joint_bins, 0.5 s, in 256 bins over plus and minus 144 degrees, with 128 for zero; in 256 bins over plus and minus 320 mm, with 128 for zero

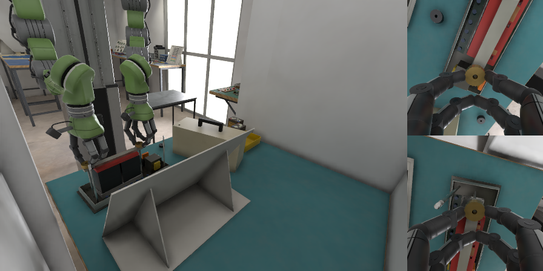R joints 1 -5 33 77 130 134 -68, 483 -208 137, 0 0 -100, -96 -28 0, 21, tips 18 -18 146, 18 18 146, -18 5 142, -18 -5 142. L joints -31 -4 54 46 140 119 -163, 468 -31 138, 0 0 -100, -89 -45 0, 20, tips 19 18 146, 18 -19 147, -18 -6 142, -18 4 142. Torso joints 834. Base. Camera 1054 -349 494, -59 67 -45, 72 69 7

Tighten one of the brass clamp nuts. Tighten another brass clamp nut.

128 128 128 128 128 128 128 49 128 118 132 128 143 135 128 136 132 128 120 132 128 128 128 128 128 128 128 47 128 138 133 128 113 135 128 119 133 128 136 133 128 128 128 128
